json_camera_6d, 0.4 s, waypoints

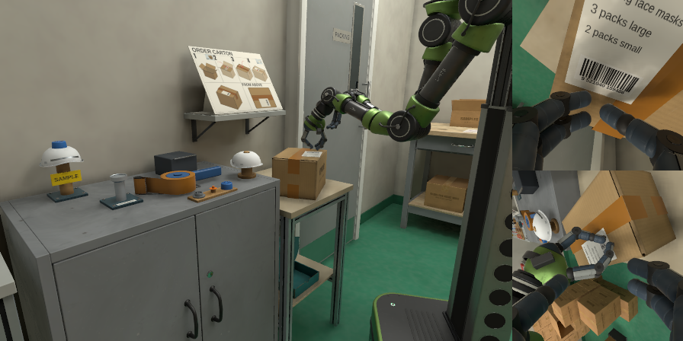R 332 -231 1434, -53 78 -34, 48 60 64, 60, tips 0 -39 145, 12 38 146, -12 38 146. L 258 -108 1394, 8 82 57, -100 6 5, 8, tips 0 11 140, 12 -15 143, -12 -13 143. Base. Camera 436, -1 -97 -25
{"right": {"position": [0.332, -0.231, 1.434], "rotation": [-0.698, -0.177, 0.694, 0.480, 0.602, 0.638], "gripper": 0.060, "thumb": [0.000, -0.039, 0.145], "index": [0.012, 0.038, 0.146], "middle": [-0.012, 0.038, 0.146]}, "left": {"position": [0.258, -0.108, 1.394], "rotation": [-0.007, 0.568, -0.823, -0.997, 0.058, 0.049], "gripper": 0.008, "thumb": [0.000, 0.011, 0.140], "index": [0.012, -0.015, 0.143], "middle": [-0.012, -0.013, 0.143]}, "base": [0.000, 0.000, 0.000]}

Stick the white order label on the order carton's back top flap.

{"right": {"position": [0.332, -0.231, 1.434], "rotation": [-0.698, -0.178, 0.693, 0.480, 0.602, 0.638], "gripper": 0.060, "thumb": [0.000, -0.039, 0.145], "index": [0.012, 0.038, 0.146], "middle": [-0.012, 0.038, 0.146]}, "left": {"position": [0.260, -0.112, 1.392], "rotation": [0.004, 0.564, -0.826, -0.997, 0.071, 0.043], "gripper": 0.008, "thumb": [0.000, 0.011, 0.145], "index": [0.012, -0.012, 0.146], "middle": [-0.012, -0.011, 0.146]}, "base": [0.000, 0.000, 0.000]}
